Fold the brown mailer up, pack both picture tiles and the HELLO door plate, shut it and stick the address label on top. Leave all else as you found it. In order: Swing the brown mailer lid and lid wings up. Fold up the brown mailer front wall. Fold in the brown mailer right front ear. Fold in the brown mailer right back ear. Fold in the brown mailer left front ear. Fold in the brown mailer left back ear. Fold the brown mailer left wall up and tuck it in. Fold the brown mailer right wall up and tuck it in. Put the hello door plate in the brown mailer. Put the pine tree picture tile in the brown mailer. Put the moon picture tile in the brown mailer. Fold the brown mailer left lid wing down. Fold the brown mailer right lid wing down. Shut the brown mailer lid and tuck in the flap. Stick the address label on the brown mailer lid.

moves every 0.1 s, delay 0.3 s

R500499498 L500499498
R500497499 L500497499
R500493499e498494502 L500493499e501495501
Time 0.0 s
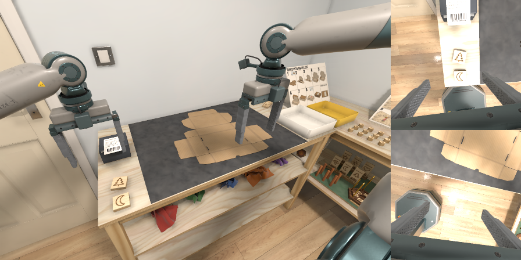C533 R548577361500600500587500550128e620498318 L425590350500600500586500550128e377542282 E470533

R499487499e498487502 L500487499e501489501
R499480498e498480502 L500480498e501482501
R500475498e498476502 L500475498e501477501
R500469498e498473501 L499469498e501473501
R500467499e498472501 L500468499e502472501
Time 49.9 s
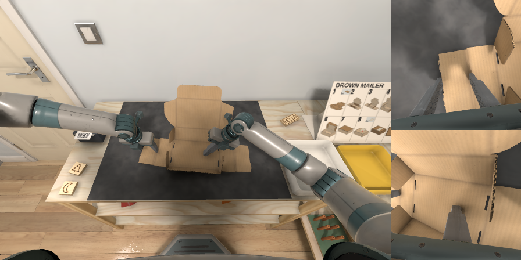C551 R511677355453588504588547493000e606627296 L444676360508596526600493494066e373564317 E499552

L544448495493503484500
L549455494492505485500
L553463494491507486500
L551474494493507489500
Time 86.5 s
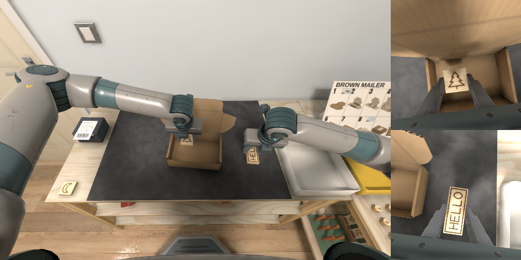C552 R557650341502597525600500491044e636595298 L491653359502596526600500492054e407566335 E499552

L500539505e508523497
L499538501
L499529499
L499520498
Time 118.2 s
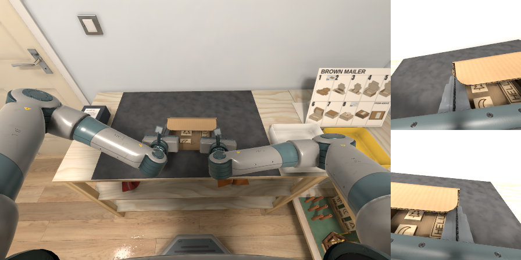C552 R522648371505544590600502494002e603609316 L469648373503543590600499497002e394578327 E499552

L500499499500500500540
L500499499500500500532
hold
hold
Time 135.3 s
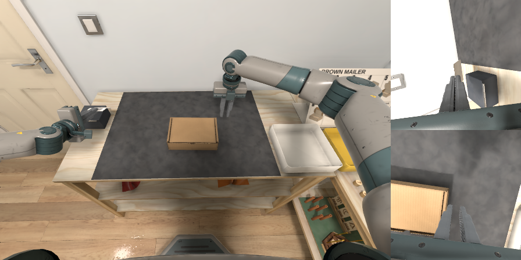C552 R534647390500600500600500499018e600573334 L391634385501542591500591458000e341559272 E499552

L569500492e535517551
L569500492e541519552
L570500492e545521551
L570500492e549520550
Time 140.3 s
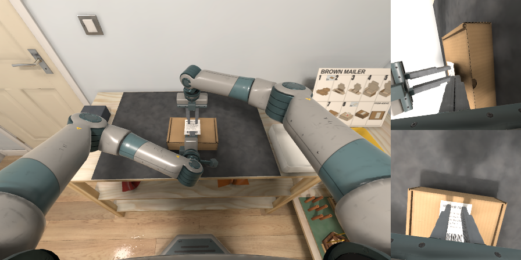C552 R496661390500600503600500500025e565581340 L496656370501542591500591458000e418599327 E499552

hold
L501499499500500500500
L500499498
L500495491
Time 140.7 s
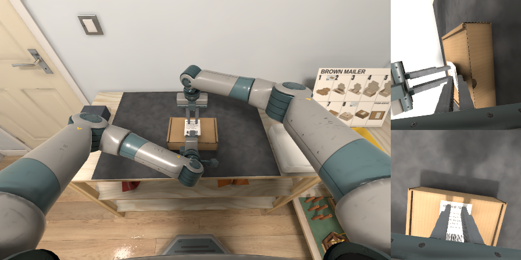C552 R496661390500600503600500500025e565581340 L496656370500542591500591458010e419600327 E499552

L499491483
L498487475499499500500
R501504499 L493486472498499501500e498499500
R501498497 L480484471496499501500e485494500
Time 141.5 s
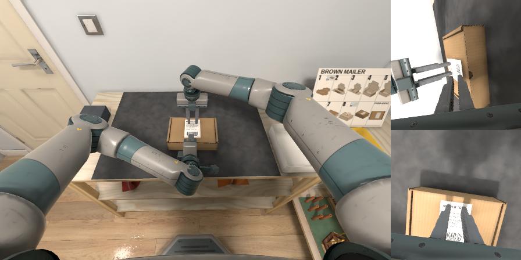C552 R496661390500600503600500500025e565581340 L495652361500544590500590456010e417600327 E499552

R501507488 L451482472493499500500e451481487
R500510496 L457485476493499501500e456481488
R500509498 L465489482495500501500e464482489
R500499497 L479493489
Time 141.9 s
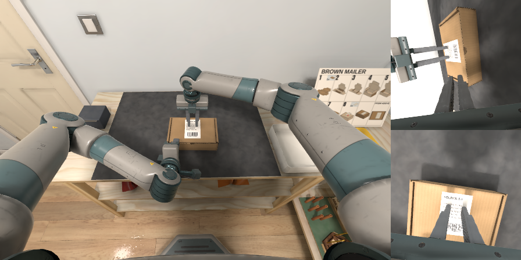C552 R496659384500600503600500500026e570581339 L478645349500552586500586448010e402595323 E499552

R501493494 L490497495499499500500
R501491485
R501493478
R501501479
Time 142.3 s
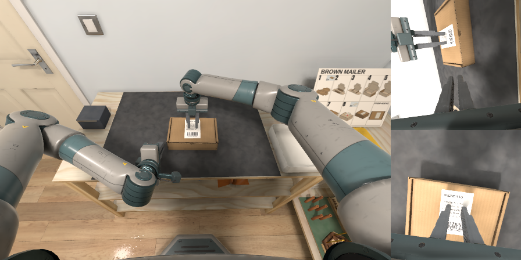C552 R496661383500600503600500500026e570582339 L465641343500557582499582443010e388589320 E499552

R501507487
R500510495
R500509498
R500499497e499497501
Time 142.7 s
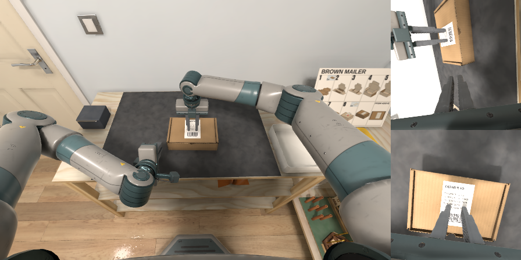C552 R496659377500600503600500500026e573583338 L464641342499557582500582443010e388589319 E499552

R500492494
R500491485
R501493478
R501501479
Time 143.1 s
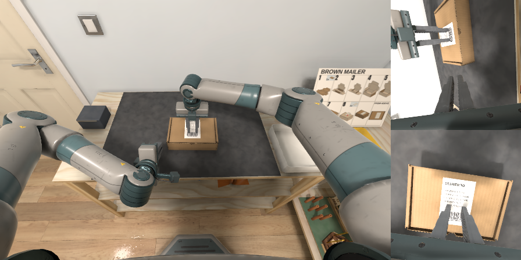C552 R496661376500600503600500500026e573584339 L464641343499557582500582443010e388589320 E499552

R501507487
R501510494
R500510498
R501500499
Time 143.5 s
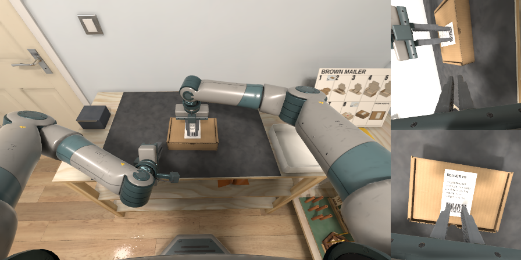C552 R496659370500600503600500500026e576583338 L464641342499557582500582443010e388589319 E499552

R501493499
R501486499
R500481499
R500485499
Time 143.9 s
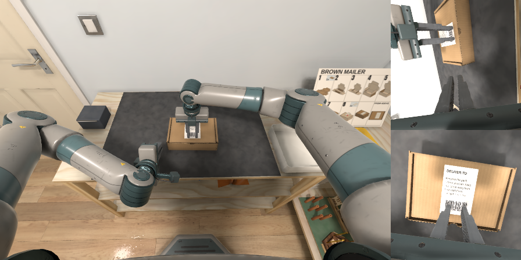C552 R496661369500600503600500500026e576585338 L464641343499557582500582443010e388589320 E499552

L501499498
hold
hold
hold
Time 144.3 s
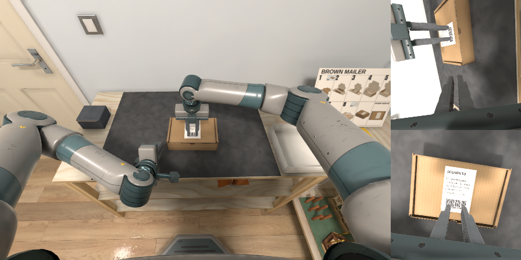C552 R496657369500600503600500500026e576582338 L464641342499557582500582443010e388589319 E499552

hold
R514492497500500501540 L501499499500500500540
R528485495500500503540 L501499499500500500540
R543477494499500504540e549488492 L501499499500500500540
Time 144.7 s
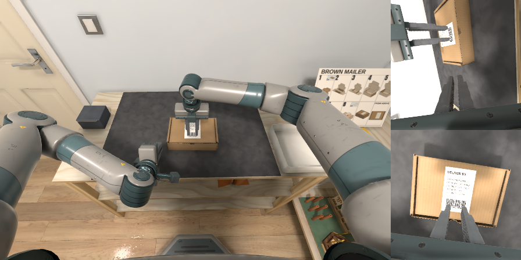C552 R496656369500600503600500500026e576582338 L464641342499557582500582443010e388589319 E499552

R550475493499500505522e555486489 L501499499500500500529
R553473493499500505500e558485485 L501499499
R553473493499500505500e557487481
R552472492498500505500e556486478
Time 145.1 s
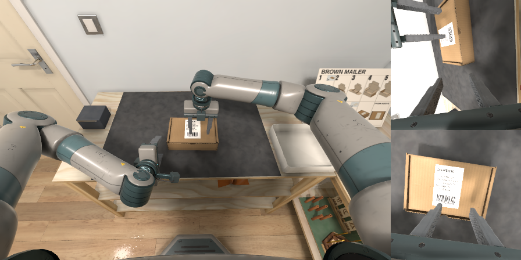C552 R506651368497600502600503500080e586580337 L464641342499558582500582442078e388589319 E499552

R551473492498499505500
R545476493498500504500
R536481495499500503500
R522488496499500502500
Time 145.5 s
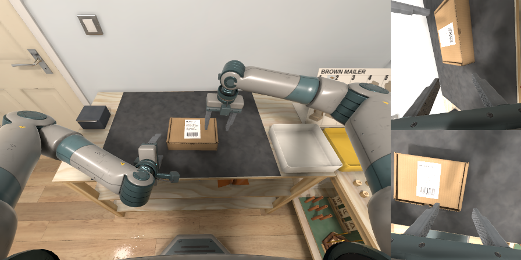C552 R525641366490600502600510500080e606575331 L464641342499558582500582442080e388589319 E499552

hold
hold
hold
hold
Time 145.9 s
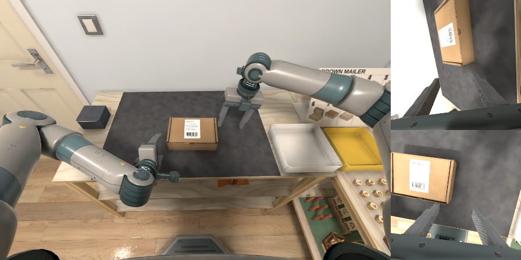C552 R536635364486599500599514500080e620571324 L464641342499558582500582442080e387589319 E499552

hold
hold
R499499499
hold
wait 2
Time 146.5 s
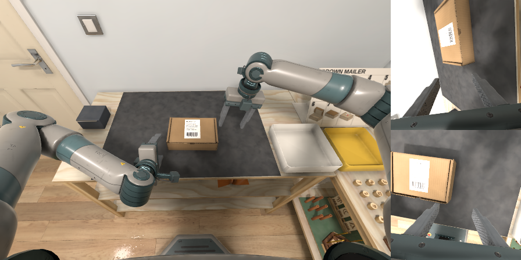C552 R537635364486599500599514500080e620571323 L464641342499558582500582442080e388589319 E499552

hold
hold
hold
hold
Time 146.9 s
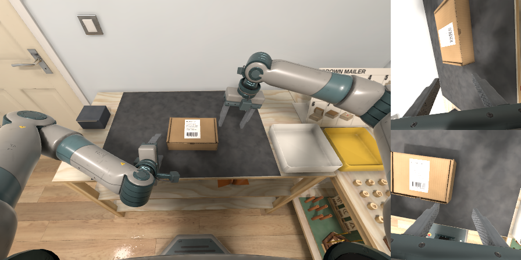C552 R536635364486599500599514500080e620571323 L464641342499558582500582442080e388589319 E499552

hold
hold
hold
hold
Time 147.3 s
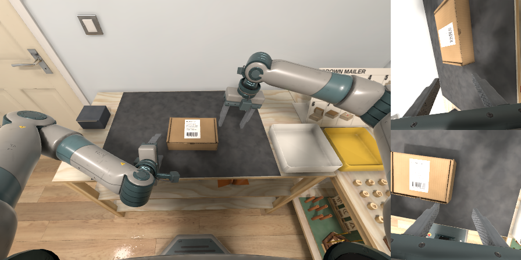C552 R536635364486599500599514500080e620571323 L464641342499558582500582442080e388589319 E499552

done
